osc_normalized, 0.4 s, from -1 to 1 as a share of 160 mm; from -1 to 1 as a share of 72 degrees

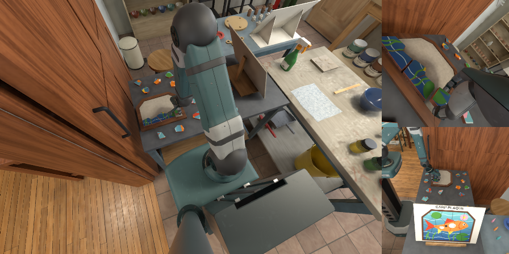R 474 30 51, -9 -5 -99, 99 11 -9, 26, tips 15 17 124, 15 73 126, 7 44 68. Base. Camera -4 149 817, 40 -17 -90, -40 -92 0

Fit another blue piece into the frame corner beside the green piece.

[-0.003, 0.003, -0.077, 0.004, -0.010, 0.001, 0.76, 0.000, 0.000, 0.000, 0.000, 0.000, 0.000, 0.000, 0.000, 0.000, 0.000, 0.000, 0.000]
